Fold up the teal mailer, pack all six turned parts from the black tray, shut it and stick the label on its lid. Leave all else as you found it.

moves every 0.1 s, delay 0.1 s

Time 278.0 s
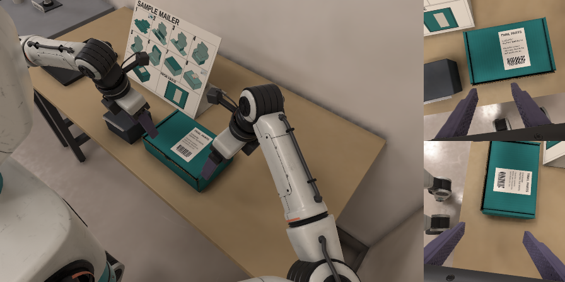C551 R509654354477595521568500574111e544617272 L458654381516597518574500432064e381607400

hold
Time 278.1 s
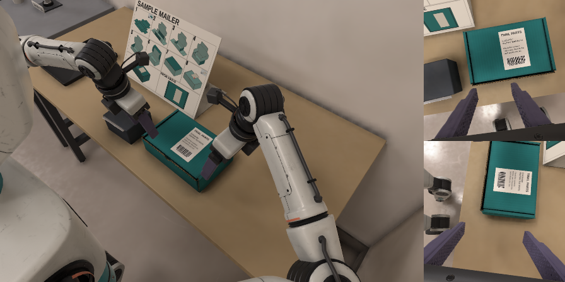C551 R509654354477595521568500574111e544617272 L458654381516597518574500432064e381607400

done
